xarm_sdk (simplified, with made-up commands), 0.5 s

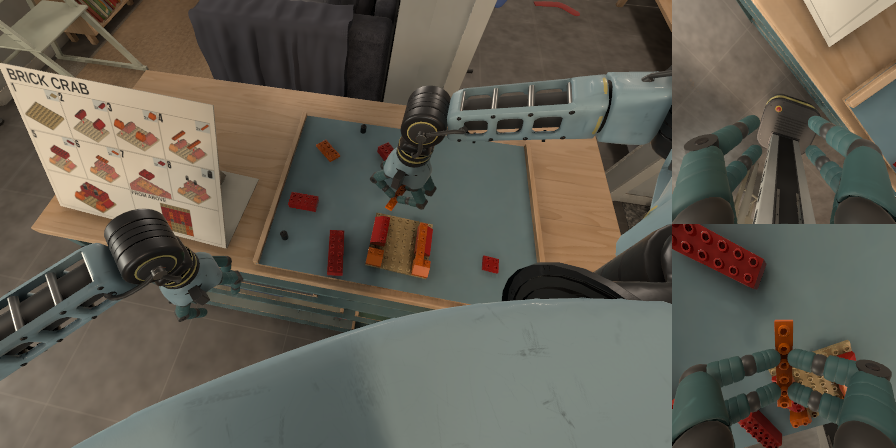R 401 -265 894, 1 -1 -100, -81 -59 -1, 6, tips 19 -11 108, 19 11 108, -19 11 108, -19 -11 108. L 318 146 897, 0 0 -100, 32 -95 0, 49, tips 18 33 131, 19 -33 131, -19 -33 131, -19 33 131. Base. Head -19 63. Camera 113 -21 1446, 43 -15 -89, -33 -95 0
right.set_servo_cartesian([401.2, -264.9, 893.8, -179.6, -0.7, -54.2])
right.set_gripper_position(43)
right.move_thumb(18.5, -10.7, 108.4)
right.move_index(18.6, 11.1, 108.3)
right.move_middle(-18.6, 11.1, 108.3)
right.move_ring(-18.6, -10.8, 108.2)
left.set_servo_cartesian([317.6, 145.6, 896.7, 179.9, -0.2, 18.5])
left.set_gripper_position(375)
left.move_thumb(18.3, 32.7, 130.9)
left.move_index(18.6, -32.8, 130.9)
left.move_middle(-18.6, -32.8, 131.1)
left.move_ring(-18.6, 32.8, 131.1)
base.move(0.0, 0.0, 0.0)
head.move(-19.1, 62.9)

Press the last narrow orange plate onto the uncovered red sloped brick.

right.set_servo_cartesian([332.2, -201.9, 882.3, -180.0, -0.4, -32.7])
right.set_gripper_position(0)
right.move_thumb(18.5, -8.7, 107.3)
right.move_index(18.6, 8.5, 106.2)
right.move_middle(-18.6, 8.4, 106.2)
right.move_ring(-18.6, -7.6, 106.1)
left.set_servo_cartesian([317.6, 145.9, 896.7, 179.9, -0.3, 18.5])
left.set_gripper_position(378)
left.move_thumb(18.3, 32.9, 130.9)
left.move_index(18.6, -33.0, 130.2)
left.move_middle(-18.6, -33.4, 131.1)
left.move_ring(-18.6, 33.5, 131.2)
